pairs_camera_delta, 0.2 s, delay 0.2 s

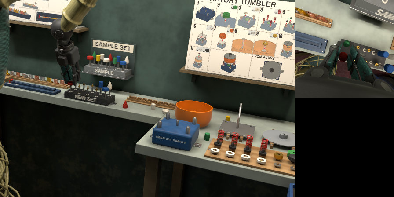R -317 -86 1650, 5 78 63, 94 18 -29, 27. Camera 520, 8 -95 -30

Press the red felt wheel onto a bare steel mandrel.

position x=+0 y=+0 z=+0 rotation rx=-0.1 ry=+0.0 rz=+0.0 grip=+15
